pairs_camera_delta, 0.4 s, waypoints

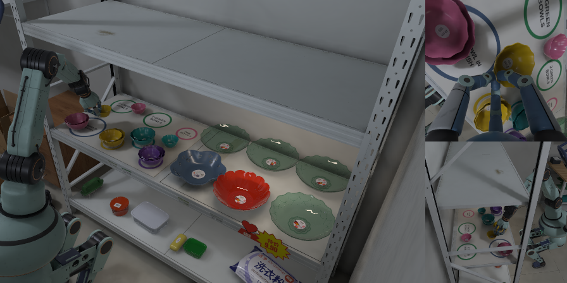R -590 -145 1841, 12 55 83, 99 -16 -3, 0, tips 0 -8 145, 8 5 146, -6 2 145. Base. Camera 1070, 4 -82 -58

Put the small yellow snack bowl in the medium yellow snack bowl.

position x=+58 y=+69 z=-93 rotation rx=-0.5 ry=-0.7 rz=-0.9 grip=+3 thumb thumb_x=+0 thumb_y=+12 thumb_z=-7 index index_x=-18 index_y=-13 index_z=-14 middle middle_x=+16 middle_y=-6 middle_z=-10 | base forward=+0 left=+0 turn_left=+0.0
